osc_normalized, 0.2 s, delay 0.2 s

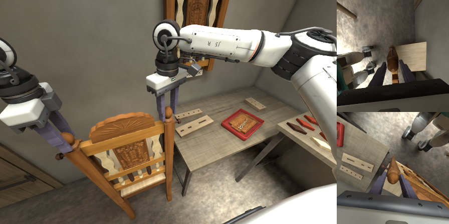R 477 -146 380, 0 0 -100, -41 91 0, 48. L 466 185 380, -1 0 -100, 100 6 -1, 48. Base. Head -20 41. Camera 149 -29 696, 71 -26 -66, -34 -94 0

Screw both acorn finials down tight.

[0.000, 0.000, 0.000, 0.003, 0.001, 0.006, 0.58, 0.000, 0.000, 0.000, 0.000, 0.001, 0.013, 0.62, 0.000, 0.000, 0.000, 0.000, 0.000]
